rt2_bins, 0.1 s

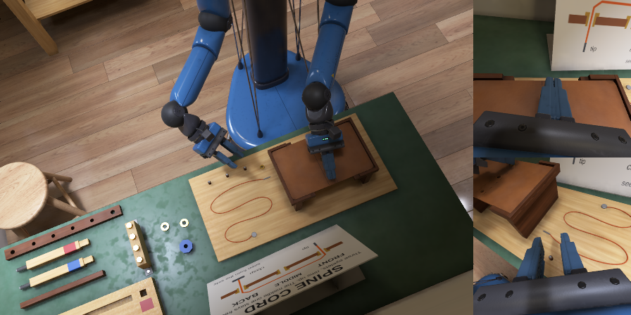R 480 -337 117, 64 51 -58, 62 -79 0, 28. L 636 -107 133, 81 -14 -58, -18 -98 -1, 0. Base. Camera 997 -394 1375, -38 5 -92, 36 93 -10

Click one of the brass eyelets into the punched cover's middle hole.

0 128 138 118 126 133 121 178 124 128 133 128 128 128 179 128 128 128
